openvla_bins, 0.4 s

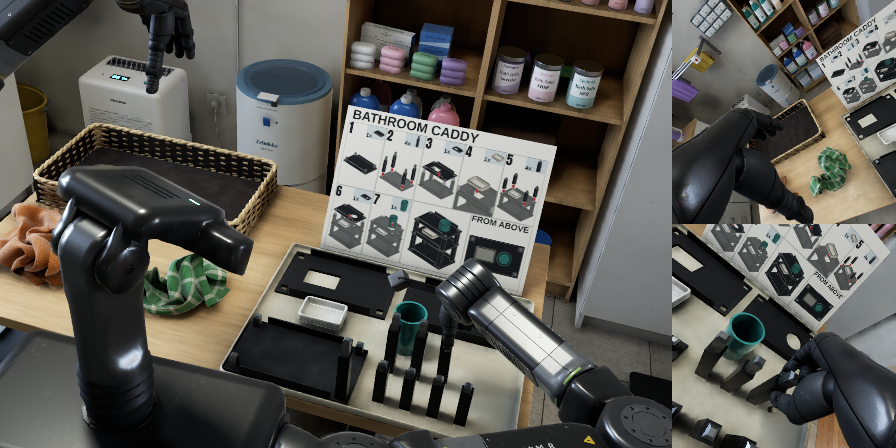R 186 187 1254, -6 80 60, 29 -56 78, 4, tips 15 33 124, 16 60 125, 7 44 67, -10 40 59, -21 40 54. L -231 -218 1064, -6 80 60, -23 57 -79, 96, tips 15 12 123, 21 -106 124, 4 -106 125, -13 -107 122, -28 -104 102. Base. Camera 996, 6 -80 -59

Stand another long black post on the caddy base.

131 76 90 128 128 128 0 128 128 128 128 128 128 128 129 125 128 129 126 128 129 126 128 128 128 128 128 128 255 128 128 128 128 128 128 128 128 128 128 128 128 128 128 128 128 128 128
